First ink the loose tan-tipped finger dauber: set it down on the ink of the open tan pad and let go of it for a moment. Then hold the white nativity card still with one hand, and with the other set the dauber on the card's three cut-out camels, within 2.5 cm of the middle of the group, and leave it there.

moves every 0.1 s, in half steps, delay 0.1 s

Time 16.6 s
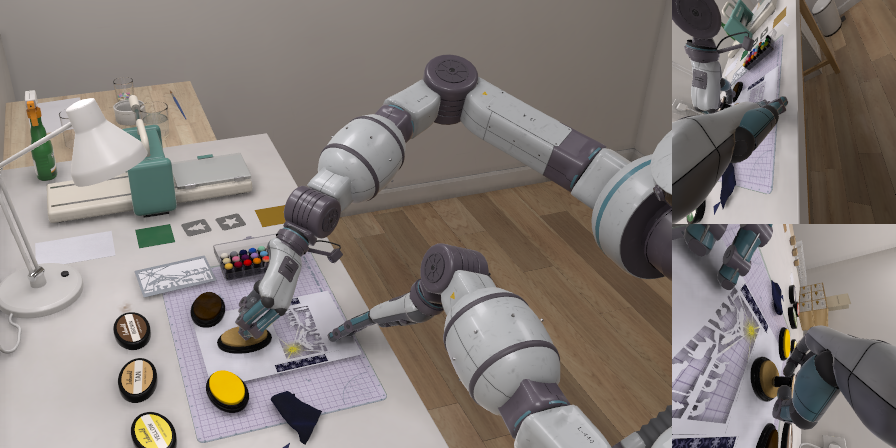C533 R453744543430571492505493400008t524536633i526575636m508555593e558675655 L523753520493596472574486435036t573372592i537323620m506310626e587713412

Rt500504500i501495500 Lt500500499m500500499
Rt500500499i500499499 Lt501500500i501501501m500501501
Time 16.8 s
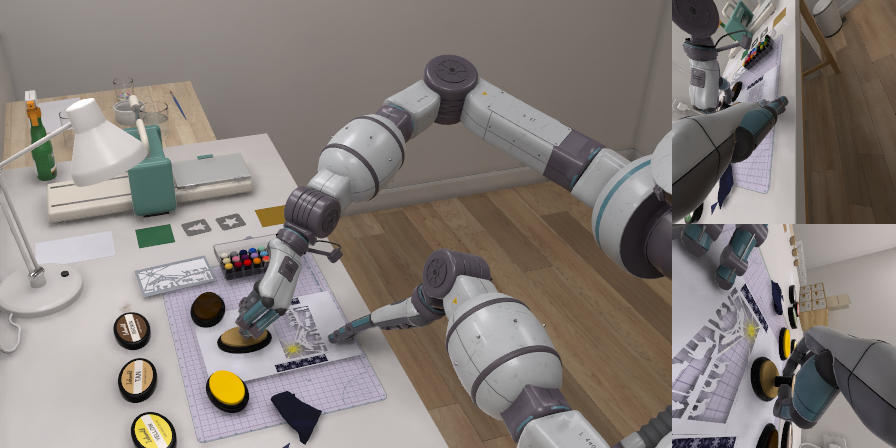C533 R453744543430570492505493400005t524538634i527573636m508555593e558675655 L523754520492596473575488434037t573372592i536321618m506309624e587714411

Rt500501498i500498498m500500499 Lt499500500i502502502
Rt501504497i501496497m500499496 Li502503503m501502503
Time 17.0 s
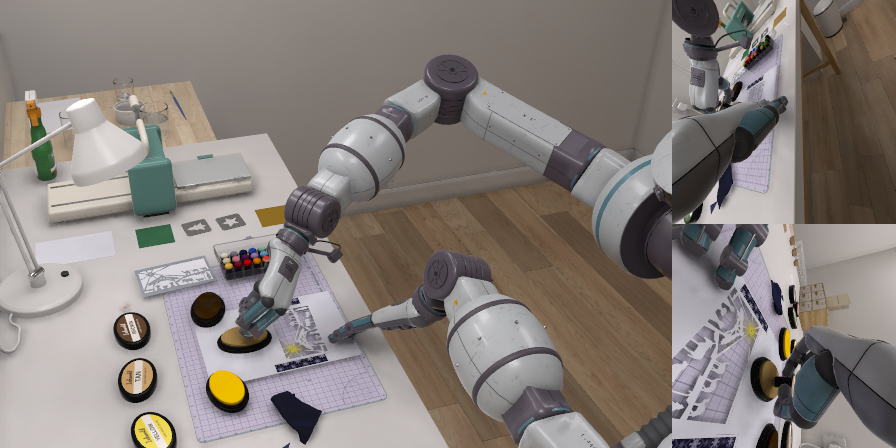C533 R453744543430571492505493400005t524538634i527573636m508555593e558675655 L523754520492596473575488435037t574372591i536321617m506309623e588714411

Rt501505498i501495498 Lm501503503
Rm500500496
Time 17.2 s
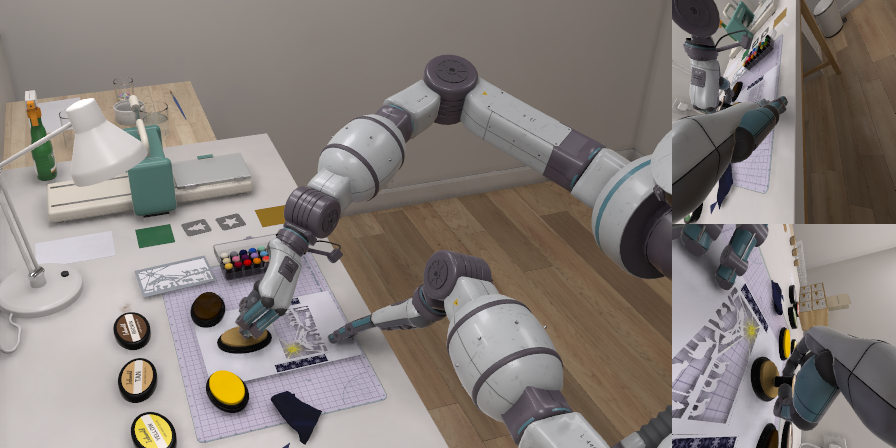C533 R453744543430571492505493400004t524538632i527572635m508554591e558675655 L523754520492596473575488435037t572372592i537322618m506309624e588714411

R500492502t501506499i501495499m500500496 Li502503503m501503503
R504482504i501495498m500500496 Li502503504
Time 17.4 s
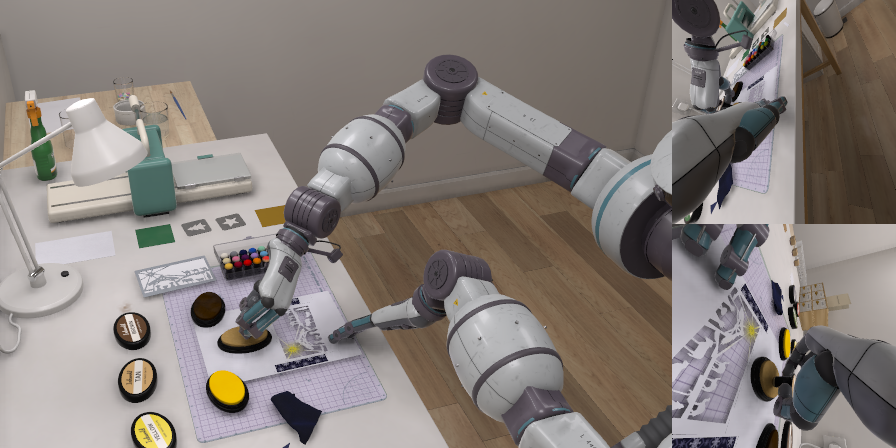C533 R453744543430571492505493400004t524539632i527571635m509554588e558675655 L523754520492596473575488435036t572372592i537322618m506309624e588715411

R513474511i501494498m500500496 Lm501503504
R526474521m500500496 Li502503504
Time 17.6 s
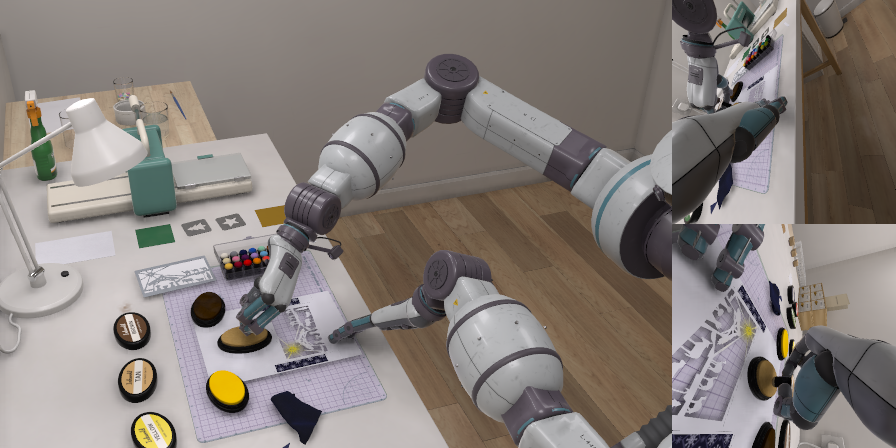C533 R453742543430571492505493400003t524539633i528571635m509554586e558675656 L523754520491596473575489435036t572372592i537322618m506310624e588715411

R541484534
R554496545t501506498m500500496
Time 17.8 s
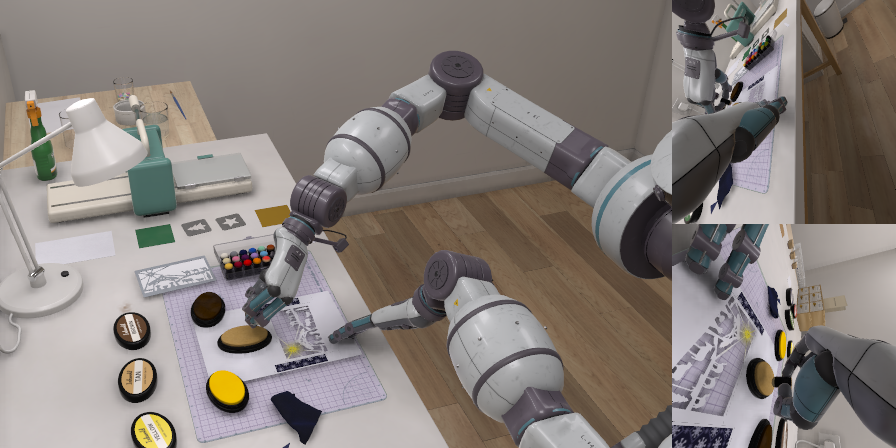C533 R457739546429570492505493400003t524539633i527571636m509554583e561674659 L523754520491596474575489435036t572372592i537322619m506310625e588715411

R563504552
R565506554 Li502504504m501503504
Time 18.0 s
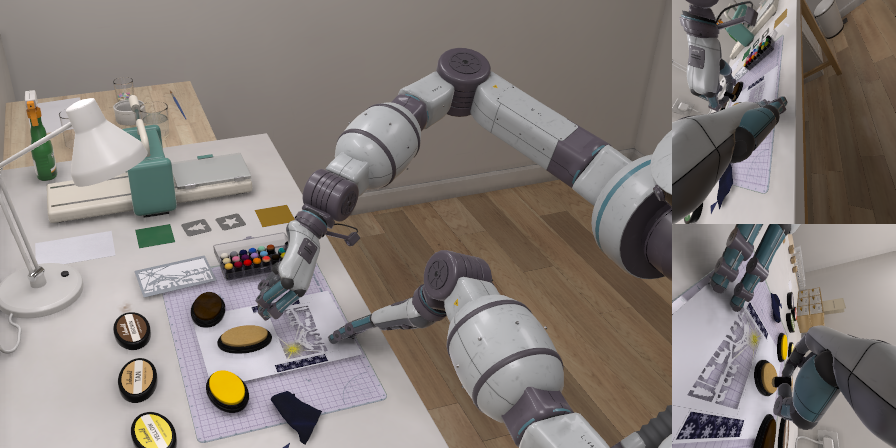C533 R463739551429570492505493400003t524539633i527571636m509554581e566675664 L523754520491596474575489435036t572372592i537322619m506310625e588715411

R556516547m500501498
R541530534
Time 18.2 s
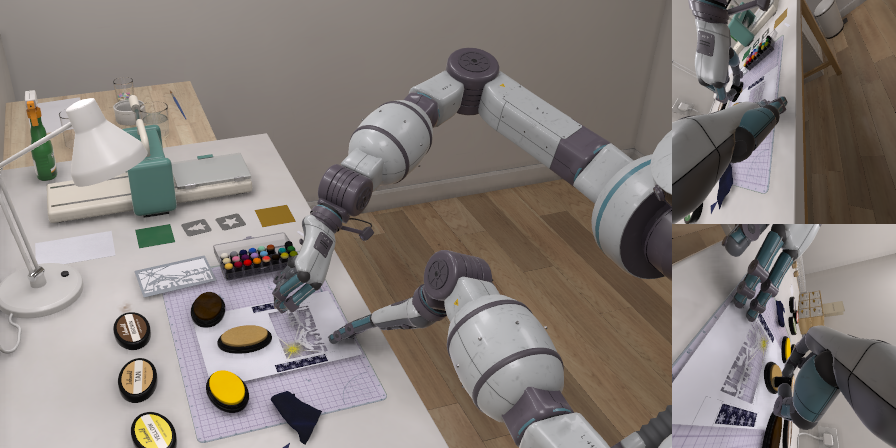C533 R470739556429570491505493400003t524539633i527571636m509554580e572677671 L523754520491596474575489435035t572372592i538323619m506310626e588715411

R522540518 Lm501502501
R507538507 Lm501502501
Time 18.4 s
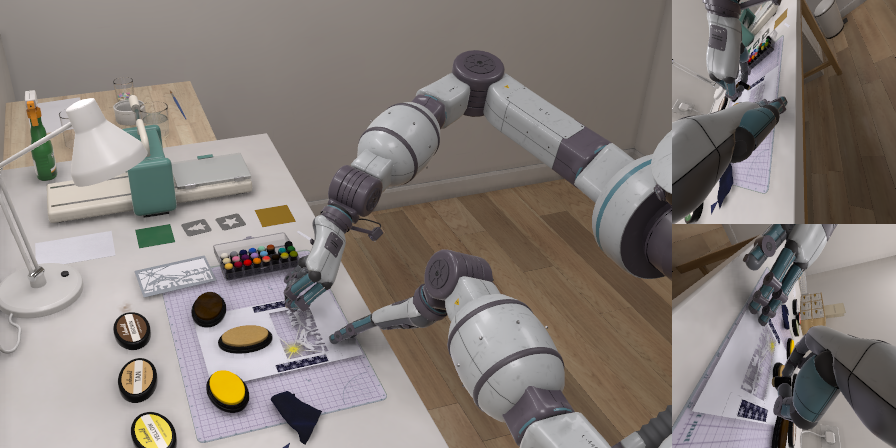C533 R474743559429570491505493400004t524539633i527571636m509555579e576680676 L524754520491596474575489435035t572372592i538323620m506311627e588715411

R500530502
R500518500 L500506498m501503503
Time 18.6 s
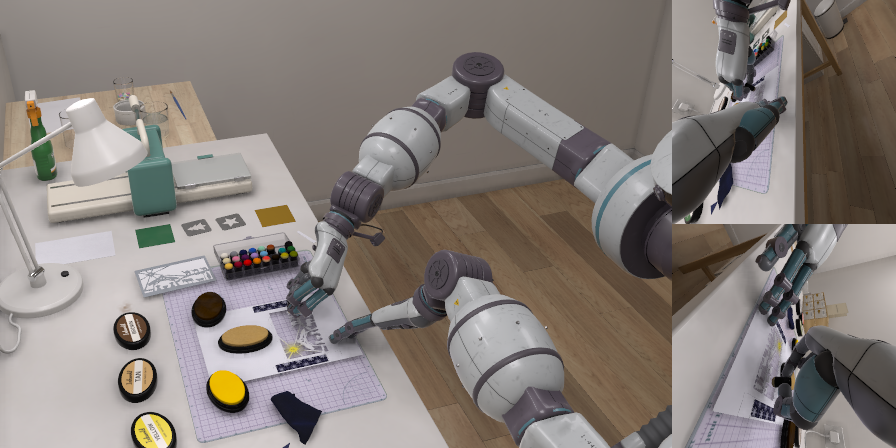C533 R474747560430570491505493400004t524539633i527571636m509555579e576682677 L523754520491596474575489435035t572372592i538323620m506311626e588715411

Li502502503
Lm501504504
